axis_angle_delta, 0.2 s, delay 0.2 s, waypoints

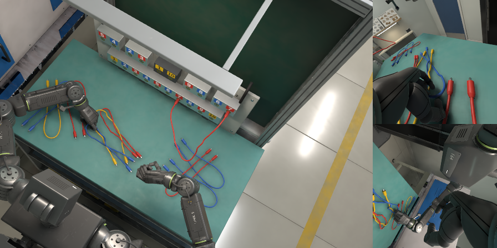R 388 -134 256, 53 75 -40, -82 58 0, 14, tips 14 21 90, 14 58 92, 5 37 62, -8 34 56, -18 32 50. L 466 206 15, -17 2 -98, 10 99 0, 13, tips 14 -21 91, 15 -58 92, 5 -36 63, -8 -33 56, -18 -33 50. Base. Camera 18 -312 1710, 38 8 -92, 49 -86 13

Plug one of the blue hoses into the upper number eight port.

right position: -0.1 0.0 0.0; gripper: 1.4; thumb: 0.0 0.0 0.0; index: -0.1 0.0 0.0; middle: 0.1 -0.1 0.0; ring: 0.0 0.0 0.0; little: 0.0 0.0 0.0
left position: 0.0 -0.1 -0.8; rotation: 0.18 0.18 -0.97 0.3; gripper: 1.3; thumb: 0.0 0.1 0.0; index: 0.0 0.1 0.0; middle: 0.0 0.0 -0.1; ring: 0.0 0.0 -0.1; little: 0.0 0.1 0.0
base: 0.0 0.0 0.0
